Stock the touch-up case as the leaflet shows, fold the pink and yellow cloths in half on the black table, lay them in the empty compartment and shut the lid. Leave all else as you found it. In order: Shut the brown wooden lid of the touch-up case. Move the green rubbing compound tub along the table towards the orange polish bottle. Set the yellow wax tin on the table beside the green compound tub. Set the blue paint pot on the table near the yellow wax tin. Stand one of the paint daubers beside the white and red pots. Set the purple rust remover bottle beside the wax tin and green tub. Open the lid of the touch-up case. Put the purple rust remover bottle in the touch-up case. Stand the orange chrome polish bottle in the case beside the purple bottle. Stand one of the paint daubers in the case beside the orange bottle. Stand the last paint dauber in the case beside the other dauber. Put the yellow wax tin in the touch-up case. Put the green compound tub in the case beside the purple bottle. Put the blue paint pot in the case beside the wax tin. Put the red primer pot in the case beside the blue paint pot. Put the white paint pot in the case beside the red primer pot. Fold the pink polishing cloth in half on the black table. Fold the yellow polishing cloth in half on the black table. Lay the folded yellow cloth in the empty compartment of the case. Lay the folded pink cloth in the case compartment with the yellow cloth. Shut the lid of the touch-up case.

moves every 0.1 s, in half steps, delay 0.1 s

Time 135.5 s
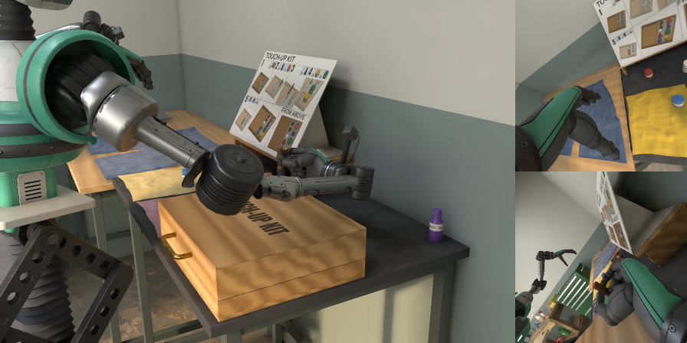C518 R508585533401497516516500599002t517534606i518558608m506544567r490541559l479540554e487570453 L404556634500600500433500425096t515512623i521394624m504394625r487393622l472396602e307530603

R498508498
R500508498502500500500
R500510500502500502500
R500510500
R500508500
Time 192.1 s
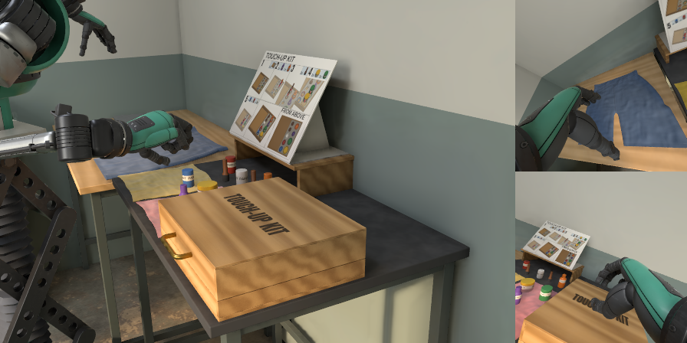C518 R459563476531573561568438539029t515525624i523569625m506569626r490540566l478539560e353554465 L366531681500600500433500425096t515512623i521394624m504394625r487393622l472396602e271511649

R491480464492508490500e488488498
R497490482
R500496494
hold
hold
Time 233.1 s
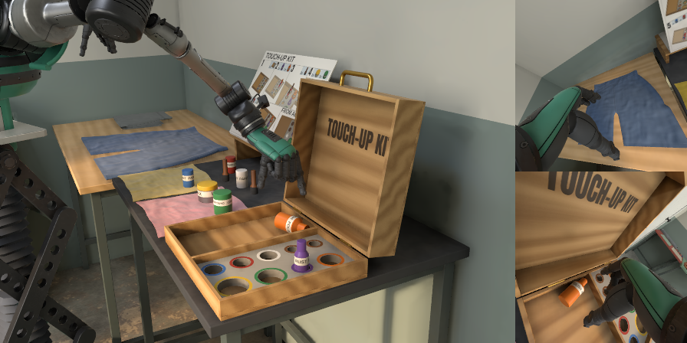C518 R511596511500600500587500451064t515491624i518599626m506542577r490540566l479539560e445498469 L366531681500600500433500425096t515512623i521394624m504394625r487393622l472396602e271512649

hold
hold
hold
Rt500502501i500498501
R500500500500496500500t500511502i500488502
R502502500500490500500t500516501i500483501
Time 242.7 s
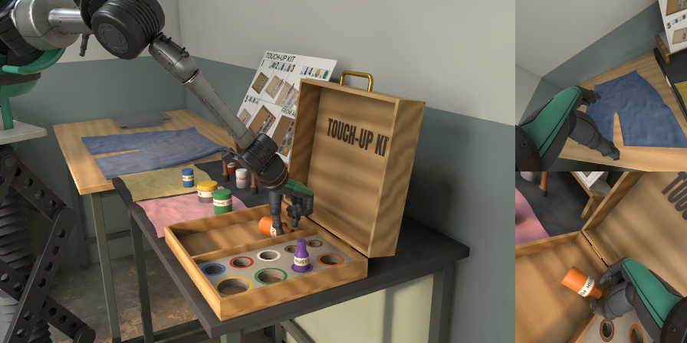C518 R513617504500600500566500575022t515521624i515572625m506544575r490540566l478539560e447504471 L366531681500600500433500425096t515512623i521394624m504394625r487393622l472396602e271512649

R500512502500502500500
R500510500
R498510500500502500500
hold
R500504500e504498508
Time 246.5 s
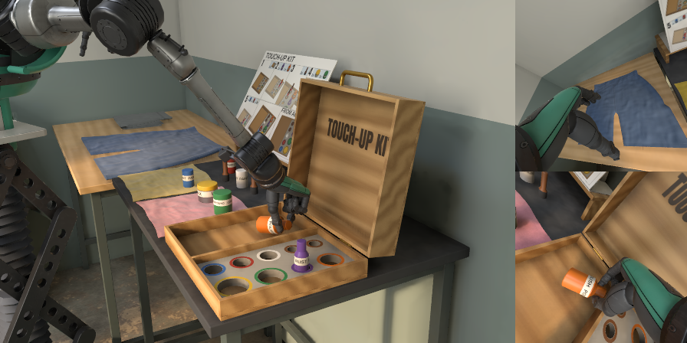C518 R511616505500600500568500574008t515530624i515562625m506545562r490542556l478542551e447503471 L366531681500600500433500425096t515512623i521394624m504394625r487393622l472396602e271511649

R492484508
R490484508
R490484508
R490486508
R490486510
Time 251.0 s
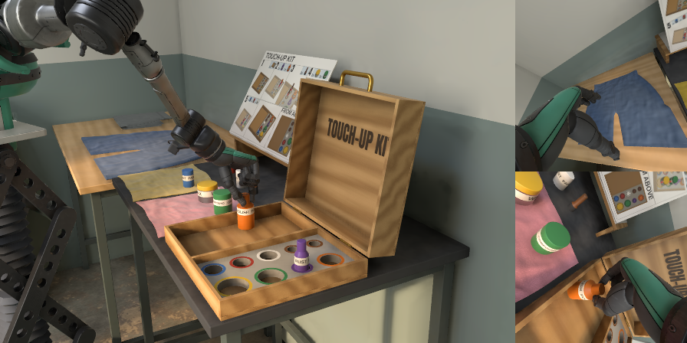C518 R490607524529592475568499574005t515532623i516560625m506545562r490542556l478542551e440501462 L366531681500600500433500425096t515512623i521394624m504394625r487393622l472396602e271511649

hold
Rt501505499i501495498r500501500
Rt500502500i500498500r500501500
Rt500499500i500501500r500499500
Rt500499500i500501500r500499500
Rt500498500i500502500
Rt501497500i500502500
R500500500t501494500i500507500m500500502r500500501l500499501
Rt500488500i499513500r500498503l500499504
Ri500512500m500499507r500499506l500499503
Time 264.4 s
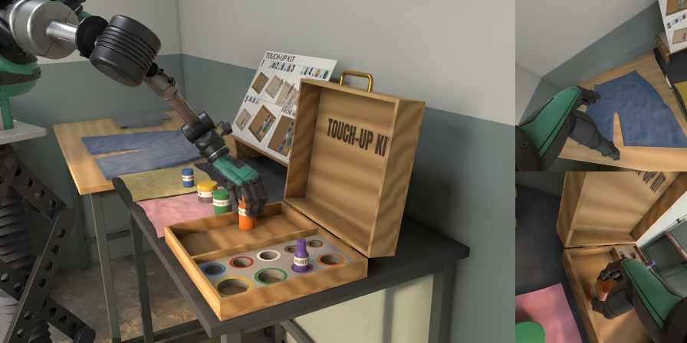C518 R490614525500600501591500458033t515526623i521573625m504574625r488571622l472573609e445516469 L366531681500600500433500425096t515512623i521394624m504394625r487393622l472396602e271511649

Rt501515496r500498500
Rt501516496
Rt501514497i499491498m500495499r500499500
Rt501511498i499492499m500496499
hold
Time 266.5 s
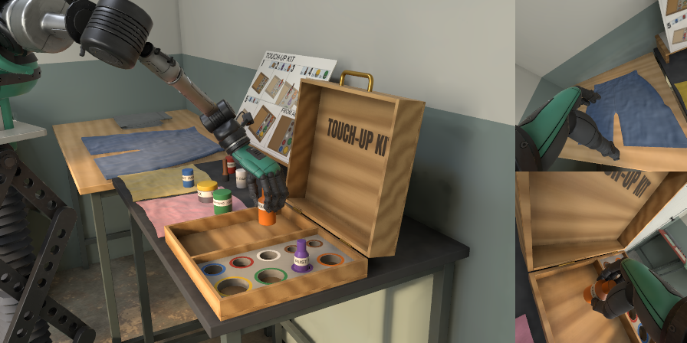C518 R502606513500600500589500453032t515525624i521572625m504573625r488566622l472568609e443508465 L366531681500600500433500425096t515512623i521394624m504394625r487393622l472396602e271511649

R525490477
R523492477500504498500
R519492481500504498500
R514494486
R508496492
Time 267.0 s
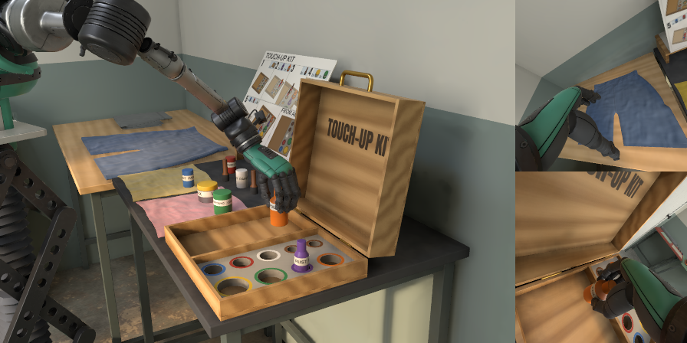C518 R509604507500600500587500450032t515525624i521572625m504573625r488566622l472568609e442506465 L366531681500600500433500425096t515512623i521394624m504394625r487393622l472396602e271511649

R504498496
hold
hold
hold
R504498494500502500500
R508498488
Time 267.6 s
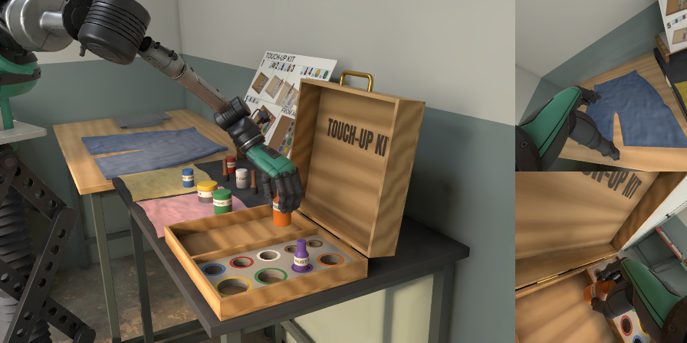C518 R510603506501600500586500450032t515525624i521572625m504573625r488566622l472568609e442506465 L366531681500600500433500425096t515512623i521394624m504394625r487393622l472396602e271511649

R515498478500502500500
R519498473500502502500
R525498467500504500500
R527498465500504500500
R527498463500504500500
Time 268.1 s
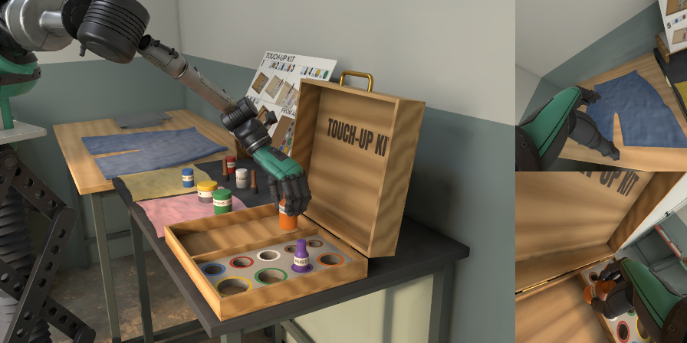C518 R514603500500600500585500448032t515525624i521572625m504573625r488566622l472568609e442506464 L366531681500600500433500425096t515512623i521394624m504394625r487393622l472396602e271511649

R529496463498504500500
R529496463498504500500
R527498463500504500500
R527500463
R527502461500504500500
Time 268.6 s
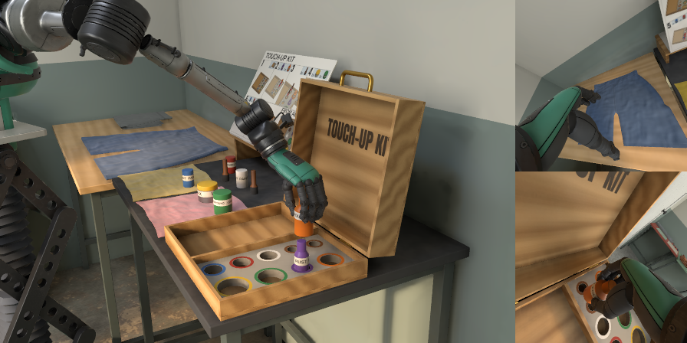C518 R522603491500600500583500445032t515525624i521572625m504573625r488566622l472568609e442506464 L366531681500600500433500425096t515512623i521394624m504394625r487393622l472396602e271511649

R527502463
R525504463
R523508463
R519510463
R517510466
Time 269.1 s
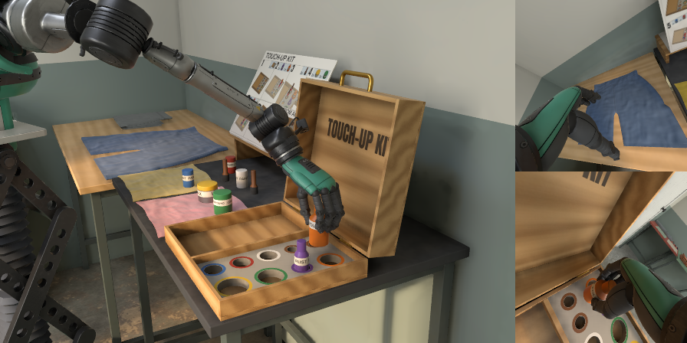C518 R528604481499600500582500443032t515525624i521572625m504573625r488566622l472568609e443508465 L366531681500600500433500425096t515512623i521394624m504394625r487393622l472396602e271511649

R515508472
R513506480
R508502486
hold
R500500498
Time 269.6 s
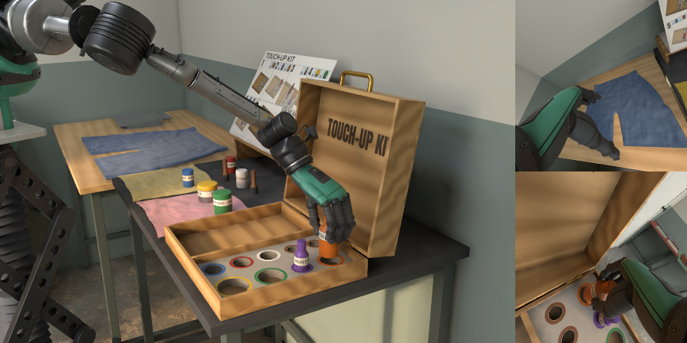C518 R532607474499600500582500443032t515525624i521572625m504573625r488566622l472568609e443511467 L366531681500600500433500425096t515512623i521394624m504394625r487393622l472396602e271511649

hold
hold
hold
R500502502
R502504502
R502506504
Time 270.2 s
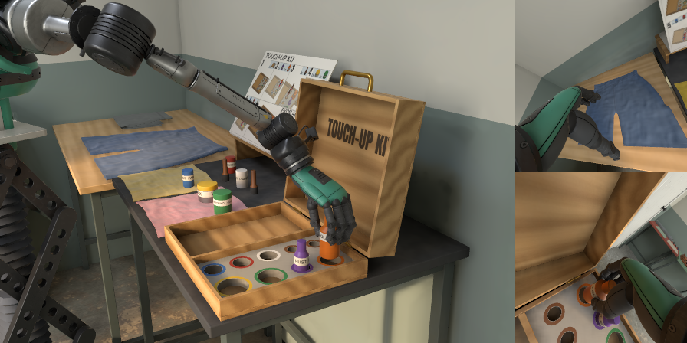C518 R532607474500600500582500443032t515525624i521572625m504573625r488566622l472568609e444511467 L366531681500600500433500425096t515512623i521394624m504394625r487393622l472396602e271511649

R502506502
R502508502
R500510500
R500510500
R500510500
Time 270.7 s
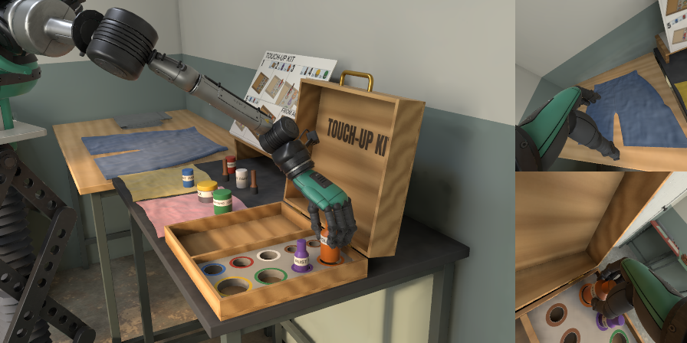C518 R533609475500600500582500443032t515525624i521572625m504573625r488566622l472568609e444513468 L366531681500600500433500425096t515512623i521394624m504394625r487393622l472396602e271511649

R500508500
R500508500
R500510500
R498510500
R498510500
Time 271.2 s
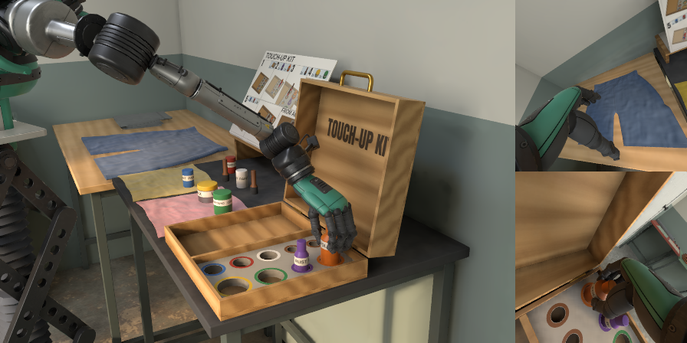C518 R533612475500600500582500443032t515525624i521572625m504573625r488566622l472568609e444515469 L366531681500600500433500425096t515512623i521394624m504394625r487393622l472396602e271511649

R500510500
R500510500
R500508500
R500498500
R500498500
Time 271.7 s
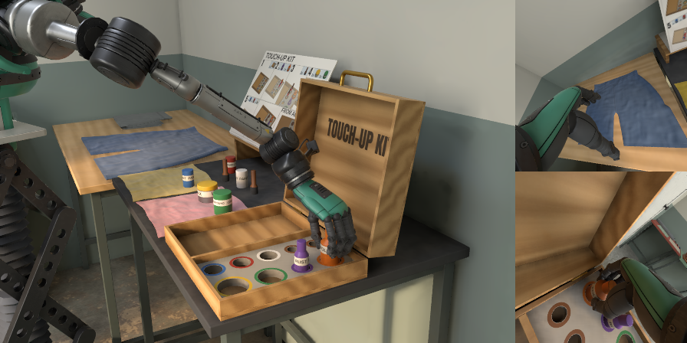C518 R533614475500600500582500443032t515525624i521572625m504573625r488566622l472568609e445517470 L366531681500600500433500425096t515512623i521394624m504394625r487393622l472396602e271511649

hold
hold
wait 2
Rt501512498i500492499m500495499
Rt500503500i500498500m500499500
Rt500499500i500501500m500501500r500501500l500501500
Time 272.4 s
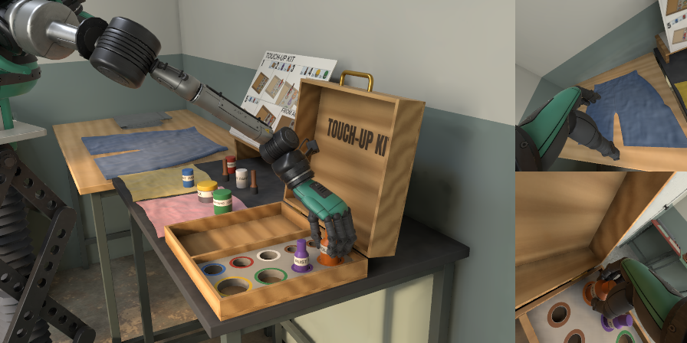C518 R532614475500600500582500443032t515525624i521572625m504573625r488566622l472568609e445517469 L366531681500600500433500425096t515512623i521394624m504394625r487393622l472396602e271511649

Ri500502500m500502500r500502500l500502500
Rt500499500i500502500m500502500r500503500l500503500
Rt500498500i500502500m500502500r500503500l500503500
Rt500492500i500506500m500506500r500509500l500509500
Rt500492500r500512500l501510500
Ri500503500m501502500l501509500
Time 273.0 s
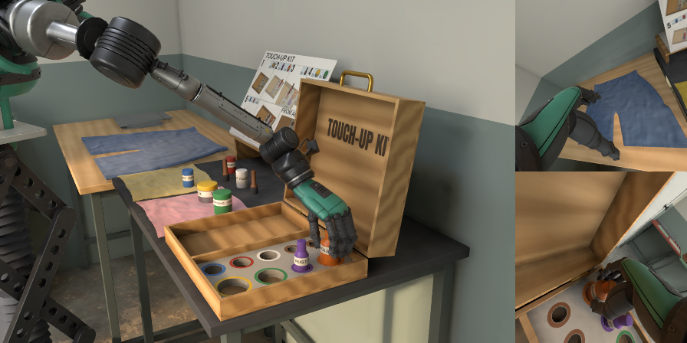C518 R533614475500600500582500443042t514520624i521577626m503577626r488571622l472573609e445517469 L366531681500600500433500425096t515512623i521394624m504394625r487393622l472396602e271511649

hold
hold
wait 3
R500486500
R500470500
R498450500
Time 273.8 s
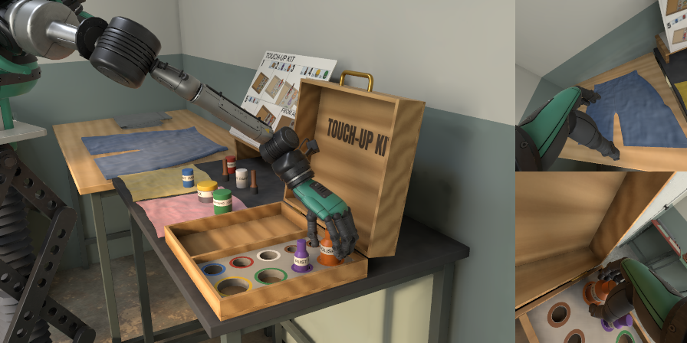C518 R532613475500600500582500443050t514514624i521580626m504580626r488581622l473582609e444516469 L366531681500600500433500425096t515512623i521394624m504394625r487393622l472396602e271511649

R494438506
R485438520500498500500
R475450537500496500500
R462468557500492500500
R454482571500490502500
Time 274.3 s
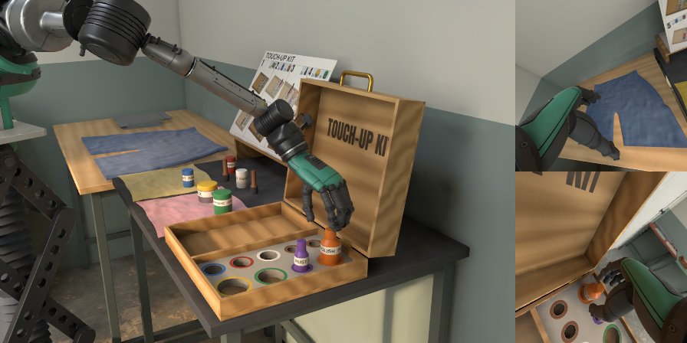C518 R530600478500600499583499444050t514514624i521580626m504580626r488581622l473582609e442506464 L366531681500600500433500425096t515512623i521394624m504394625r487393622l472396602e271511649

R450490579500490502500
R448492578502490500500
R448492578502490500500
R448492578500490500500
R448494578500490500500
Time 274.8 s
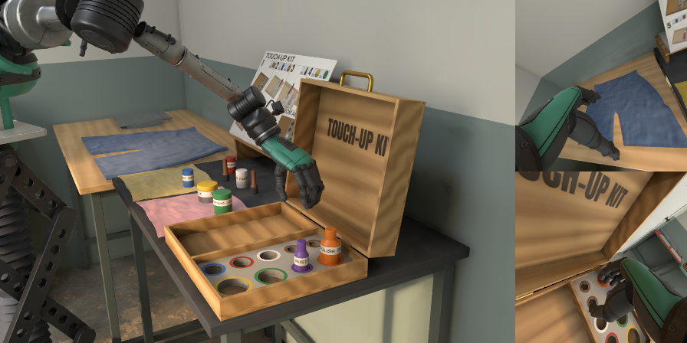C518 R517596498500600500588500452050t514514624i521580626m504580626r488581622l473582609e441501463 L366531681500600500433500425096t515512623i521394624m504394625r487393622l472396602e271511649

R448496578500490502500
R448494578500488502500
R448494578502488500500
R448494578502490500500
R452494581500490500500
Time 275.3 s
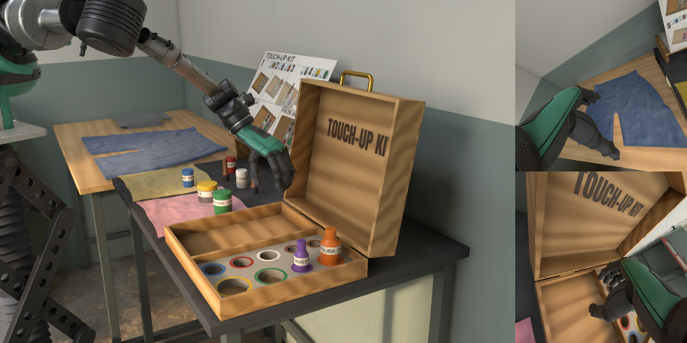C518 R503595518500600500592500461050t514514624i521580626m504580626r488581622l473582609e442504464 L366531681500600500433500425096t515512623i521394624m504394625r487393622l472396602e271511649

R460496583500490502500
R467498585500490502500
R479498589500492500500
R485502592500492500500
R489502594500492500500e518558559
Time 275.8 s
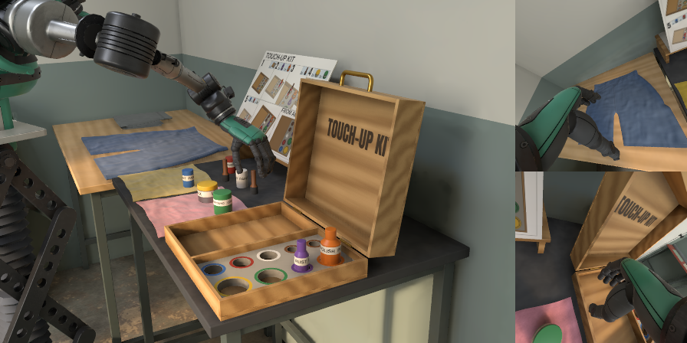C518 R494594540500600500595500468050t514514624i521580626m504580626r488581622l473582609e446516471 L366531681500600500433500425096t515512623i521394624m504394625r487393622l472396602e271511649

R491504594500492500500
R493502596502492500500
R491506596502490500500
R495506596500490500500
R497510590500492500500
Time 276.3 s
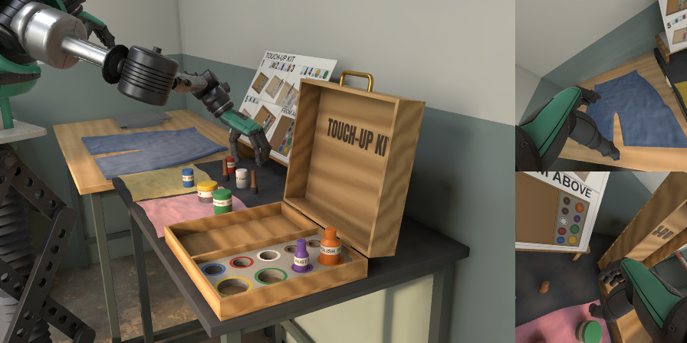C518 R492595565500600500597500476050t514514624i521580626m504580626r488581622l473582609e450530488 L366531681500600500433500425096t515512623i521394624m504394625r487393622l472396602e270511649

R502514580500492500500
R502516566500492498500
R503512548502494498500
R501508530
R502504514
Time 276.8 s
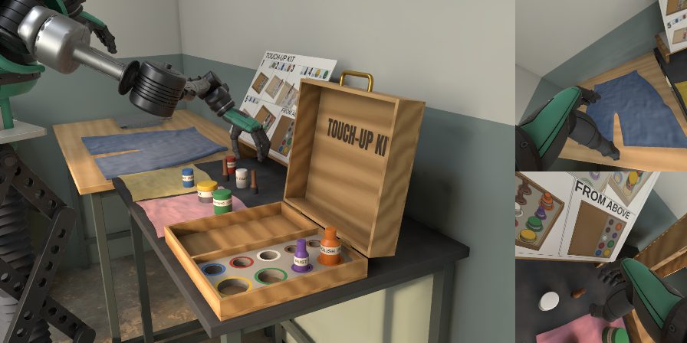C518 R492598584500600500598500482050t514514624i521580626m504580626r488581622l473582609e449538505 L366531681500600500433500425096t515512623i521394624m504394625r487393622l472396602e270511649

hold
hold
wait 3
Rt500497501i500504501m500502500r500499499
Rt500489501i501512501m500508500r500485495l501493500
Rt501481500i502517500m501518501r501466477l503474492
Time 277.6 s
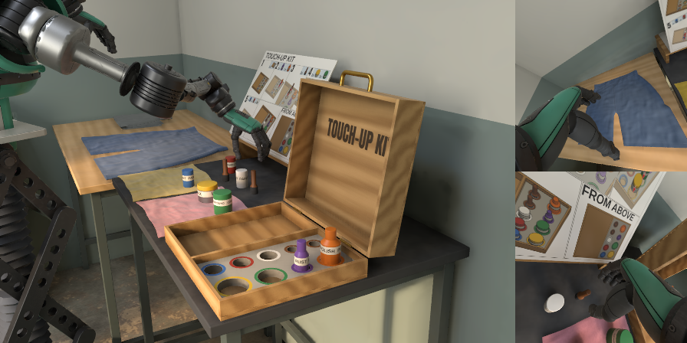C518 R492599586500600500598500483054t514512625i521583626m504581626r488579621l473582609e449538506 L366531681500600500433500425096t515512623i521394624m504394625r487393622l472396602e270511649

Rt501479498i502520498m502522500r502465459l506460473
Rt500484498m502517499r502480456l505468455
Rt500492498i501507498r501493473l502486462
Rl500499479
Rr500500498
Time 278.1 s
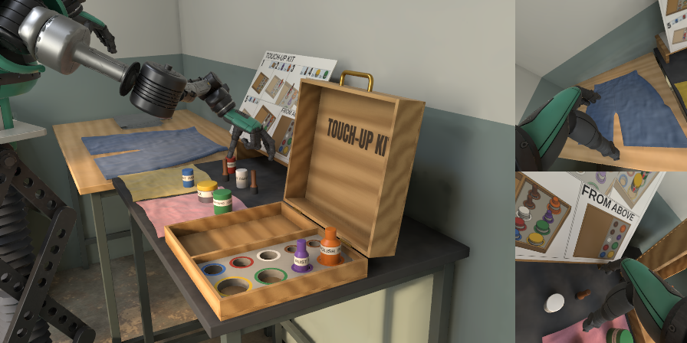C518 R492599586500600500598500483096t515488623i524604625m506605625r490540571l478539563e449538506 L366531681500600500433500425096t515512623i521394624m504394625r487393622l472396602e270511649

Rt500506502i500498501m500497500r500501496
R500500500t500511502i500493500m500492500
R502504500t500514501i500490500m500488500r500500497
R502508500t500510499i500490499m500488500
R500512500t500509499i500490499m500488500
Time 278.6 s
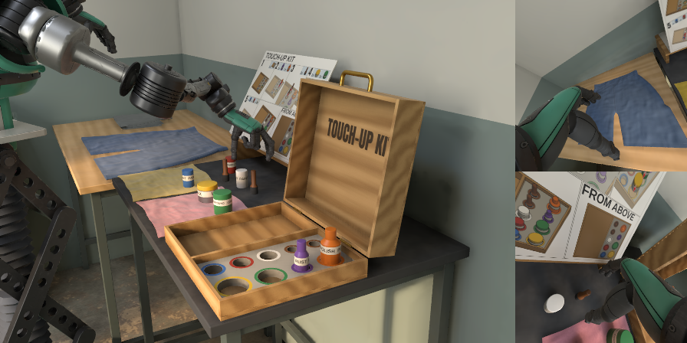C518 R492599586500600500598500483078t515501625i524593626m506595625r490540566l478539560e449538506 L366531681500600500433500425096t515512623i521394624m504394625r487393622l472396602e270511649

R500512500t500511500i500488500m500488500
R500514500500498500500t500514500i500487500m500488500
R502514500t500512500i500487500m500488500
R502514500t500510500i500488500m500488500
R502514500t500508500i500495500m500495500
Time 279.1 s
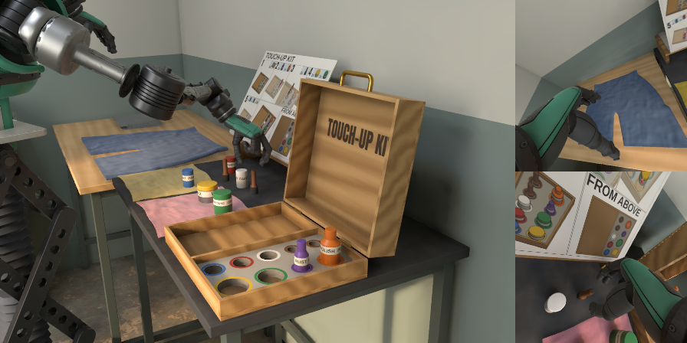C518 R492603586500600500599500483042t515518624i524574625m506576625r490540566l478539560e449540507 L366531681500600500433500425096t515512623i521394624m504394625r487393622l472396602e270511649

R500514500t500502500i500496500m500495500
R500514500t500503500m500496500
R500514500t500501500m500498500e502498506
R500514500t500507499i500496500m500497499r500500498l501500498
R502514500t500501500i500499500m500499500r501500500l501500500
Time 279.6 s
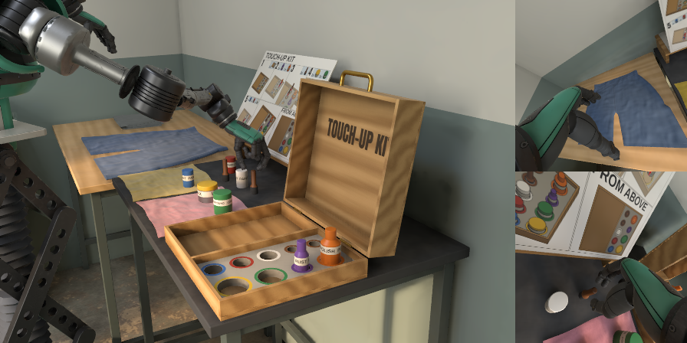C518 R492607586500600500599500483029t515524624i524568625m506569625r490540566l478539560e448540508 L366531681500600500433500425096t515512623i521394624m504394625r487393622l472396602e270511649

R502514502i500501500r500500501
R502514502r500500501l500500501
R500514500
R500514500
R500514500
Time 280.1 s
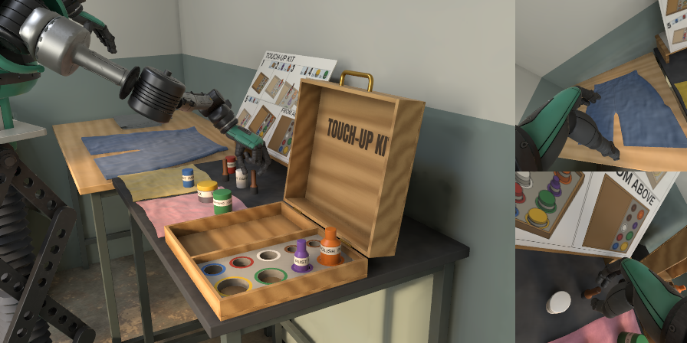C518 R493611586500600500599500483028t515525624i524568625m506568625r490540566l479539560e448541509 L366531681500600500433500425096t515512623i521394624m504394625r487393622l472396602e270511649

R502514500
R502514500
R500510500
R500506500
R500504500
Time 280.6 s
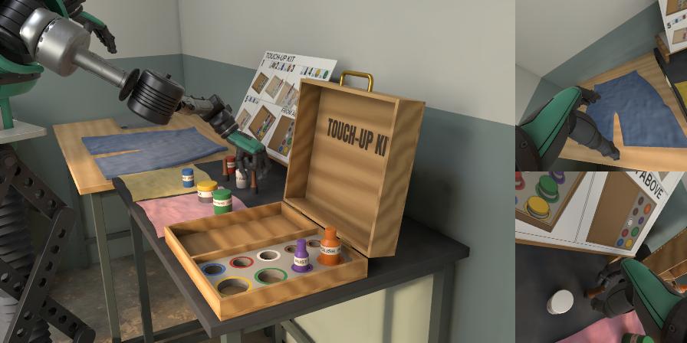C518 R493614586500600500599500484028t515525624i524568625m506568625r490540566l479539560e447543510 L366531681500600500433500425096t515512623i521394624m504394625r487393622l472396602e270511649

hold
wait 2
Rt500505500i500495500m500495500
hold
Rt500505500i500495500m500495500
Rt500504500i500495500m500495500
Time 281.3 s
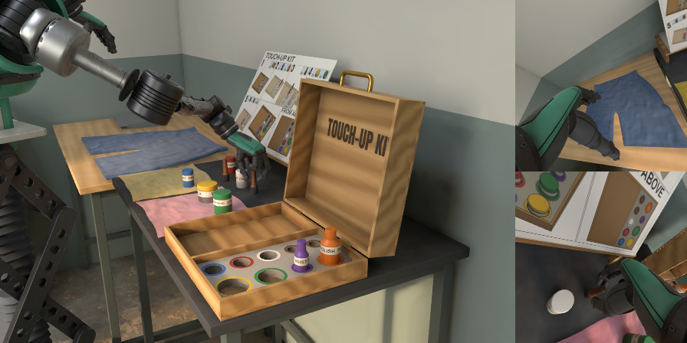C518 R493614586500600500599500484021t515528624i524565625m506564625r490540566l479539560e447543510 L366531681500600500433500425096t515512623i521394624m504394625r487393622l472396602e270511649

Rt500504500i500495500m500495500
Rt500504500i500495500m500495500
Rt500505500i500495500m500495500
Rt500505500i500495500m500495500
Rt500499500i500500499m500494500
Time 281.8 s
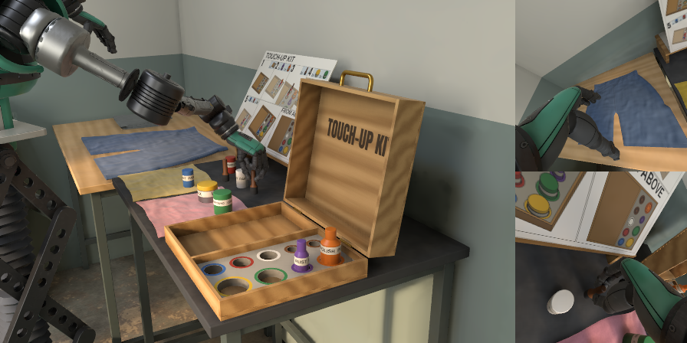C518 R493614586500600500599500483008t515534625i524558626m506557626r490540566l479539560e447543510 L366531681500600500433500425096t515512623i521394624m504394625r487393622l472396602e270511649

Rt500504499i499497499m500498499
Rt501510497i499496499m500498498r500500498l500500498
Rt501509497m500500498r500500497
Rm500499499r500500497l501500497
R500500500i499495498m500498499r500500497
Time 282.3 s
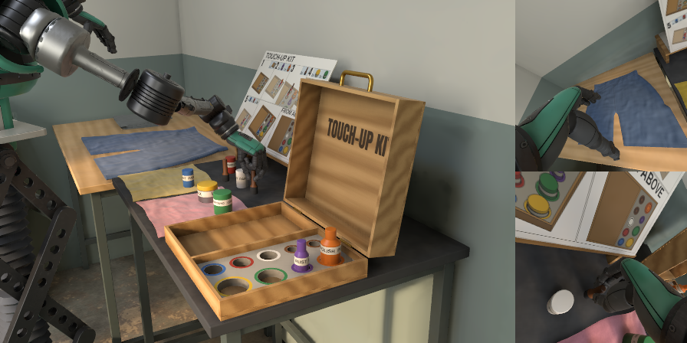C518 R493614586500600500599500483006t515535624i524558626m507555625r490540564l479539558e447543510 L366531681500600500433500425096t515512623i521394624m504394625r487393622l472396602e270511649

Rt500506499r500500497l501500498
Rr500500497l500500498
hold
Rt501507498r500501498l500501498
hold
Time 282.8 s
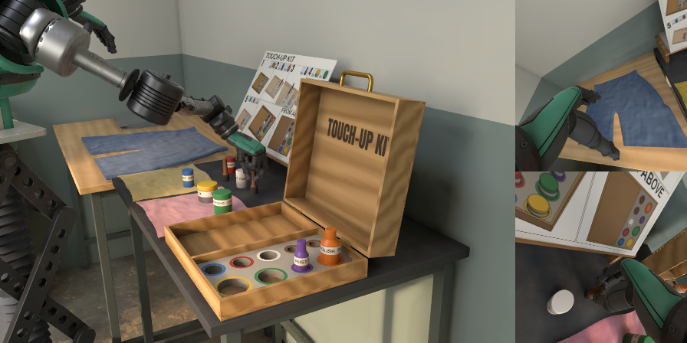C518 R493614586500600500599500483006t514535625i524557626m507555625r490540560l479539555e447543510 L366531681500600500433500425096t515512623i521394624m504394625r487393622l472396602e270511649

R500494500
R500486500t502507498r499501499l500501499
R500476496
R500472490498500500500
R501472476
